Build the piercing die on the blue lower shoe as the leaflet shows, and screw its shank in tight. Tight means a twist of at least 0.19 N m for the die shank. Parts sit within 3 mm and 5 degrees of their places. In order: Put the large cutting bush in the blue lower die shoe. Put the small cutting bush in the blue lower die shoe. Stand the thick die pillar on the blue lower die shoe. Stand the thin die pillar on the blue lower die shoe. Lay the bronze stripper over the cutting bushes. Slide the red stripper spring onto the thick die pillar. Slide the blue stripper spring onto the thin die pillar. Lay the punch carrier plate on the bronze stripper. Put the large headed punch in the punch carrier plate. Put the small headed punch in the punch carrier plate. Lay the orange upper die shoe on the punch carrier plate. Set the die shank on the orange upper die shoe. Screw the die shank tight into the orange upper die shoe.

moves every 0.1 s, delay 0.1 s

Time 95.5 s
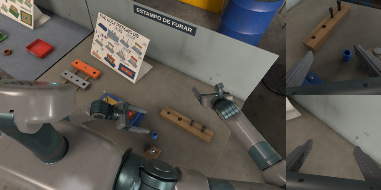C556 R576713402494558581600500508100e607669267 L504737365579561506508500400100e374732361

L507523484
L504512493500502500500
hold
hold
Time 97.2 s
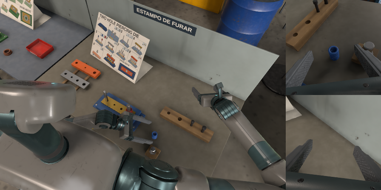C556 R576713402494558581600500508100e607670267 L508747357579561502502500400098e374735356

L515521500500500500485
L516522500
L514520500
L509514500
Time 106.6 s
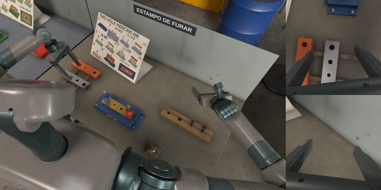C556 R576713402494558581600500508100e607669267 L397727445531594489463501407100e321673386

L469535529508516515500
L480531518506511510500
L489523509504507507500
L496514503
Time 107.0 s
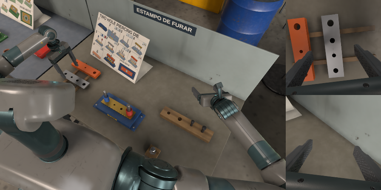C556 R576713402494558581600500508100e607669267 L387738455515599491447500415100e327674391

hold
L499502500
hold
hold
L500506499501500500493
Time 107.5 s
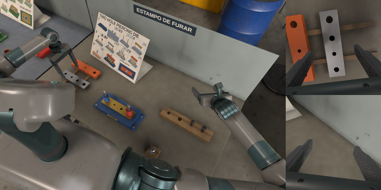C556 R576713402494558581600500508100e607669267 L387741455512599492445500416100e328676392

L501514499501501500478
L503526498500501500500
L503533498500501500496
L503535498
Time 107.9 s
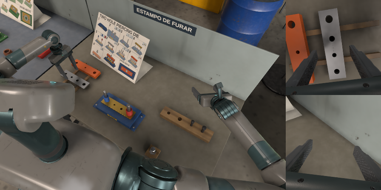C556 R575713402494558581600500508100e607669267 L387745455512599493445501417078e329677391

L502531498
L502523498
L501515498
L500507499
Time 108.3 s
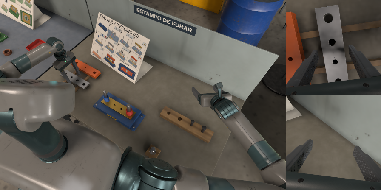C556 R576713403494558581600500508100e607669267 L388757455512599492444500417074e331682391

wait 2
L500499499
hold
L500499499500500500466
hold
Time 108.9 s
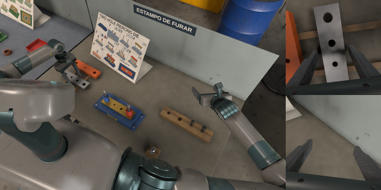C556 R576713402494558581600500508100e607669267 L388759455512599493444500417074e331683390

hold
hold
L500498499
L500495499
L500488499
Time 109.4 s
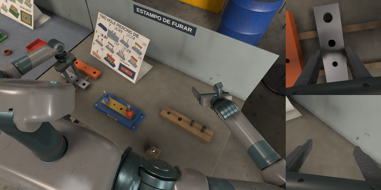C556 R575713402494558581600500508100e607669267 L388759455512599493444500417054e331683390

L502476497
L506461495
L511448491
L516437487
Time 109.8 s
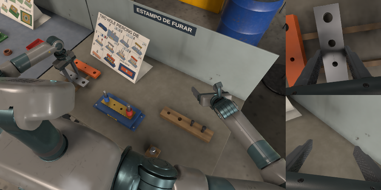C556 R575713403494558581600500508100e607669267 L389752454511599493444500417054e330681391

L520432484
L522431482500500500500
L524433481
L527437479
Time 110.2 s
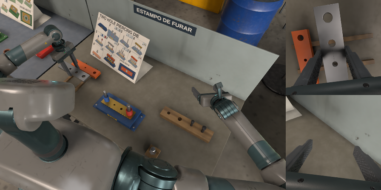C556 R575713403494558581600500508100e607669267 L396730449511599493444500417054e329674393

L532447475e511484515
L539459470e514486516
L546474464e516486517
L552485460e522494518
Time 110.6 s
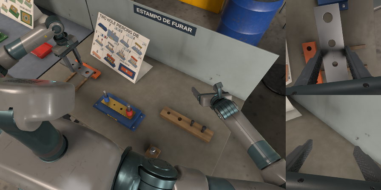C556 R575713403494558581600500508100e607669267 L408713440511599493445500417054e331668397

L555492457e529503518
L556494456e534503520
L557495456e537500521
L556496456e542501521
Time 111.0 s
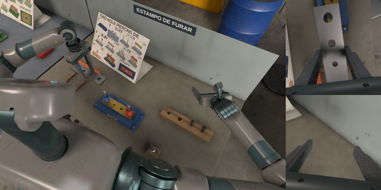C556 R576713403494558581600500508100e607669267 L427712425511599493445500417054e340668403

L556498456e546505520
L555502456e549500520
L553507458e549502517
L549512461e548509512
